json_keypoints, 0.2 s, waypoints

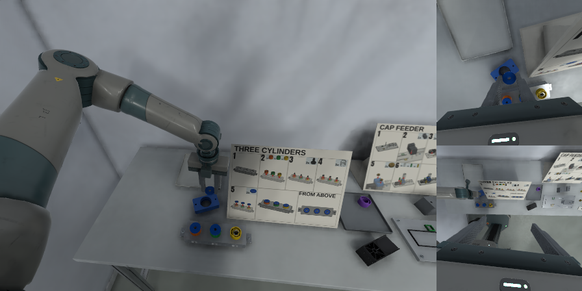R 488 -189 704, 0 0 -100, 0 -100 0, 128. L 533 138 117, 1 1 -100, 4 -100 -1, 38. Base. Camera 138 18 700, 73 16 -66, 22 -98 0
{"right": {"points": [488.0, -189.4, 824.4, 487.6, -115.5, 704.3, 487.6, -263.5, 704.4]}, "left": {"points": [531.8, 137.8, 236.6, 534.0, 109.6, 116.4, 531.9, 167.4, 116.8]}, "base": [0.0, 0.0, 0.000]}

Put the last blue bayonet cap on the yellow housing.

{"right": {"points": [487.8, -188.9, 824.5, 487.7, -114.9, 704.5, 487.7, -262.9, 704.6]}, "left": {"points": [471.2, 74.3, 234.8, 472.5, 51.7, 114.8, 470.2, 97.4, 114.9]}, "base": [-0.2, 0.2, 0.001]}
